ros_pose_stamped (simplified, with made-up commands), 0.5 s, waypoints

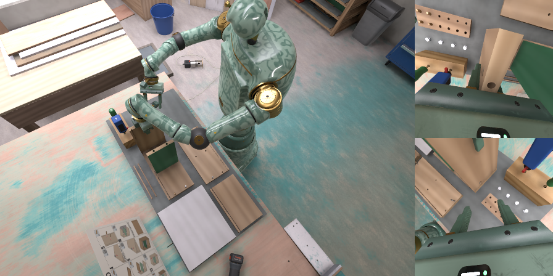R 511 -48 194, 18 54 -82, 95 -32 0, 60. L 567 91 204, 2 1 -100, -29 96 0, 16. Base. Camera 467 673 1183, -16 -42 -89, -96 28 4
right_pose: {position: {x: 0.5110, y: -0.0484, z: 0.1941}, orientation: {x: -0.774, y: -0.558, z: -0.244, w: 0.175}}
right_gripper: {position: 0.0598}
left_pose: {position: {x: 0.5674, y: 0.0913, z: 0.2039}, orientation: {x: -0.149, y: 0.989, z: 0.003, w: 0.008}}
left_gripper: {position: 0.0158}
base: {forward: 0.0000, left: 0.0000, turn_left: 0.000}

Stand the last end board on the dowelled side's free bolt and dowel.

right_pose: {position: {x: 0.4448, y: -0.0476, z: 0.2205}, orientation: {x: -0.773, y: -0.559, z: -0.241, w: 0.178}}
left_pose: {position: {x: 0.5662, y: 0.0904, z: 0.2095}, orientation: {x: -0.150, y: 0.989, z: 0.004, w: 0.005}}
left_gripper: {position: 0.0399}
base: {forward: -0.0003, left: 0.0002, turn_left: 0.001}
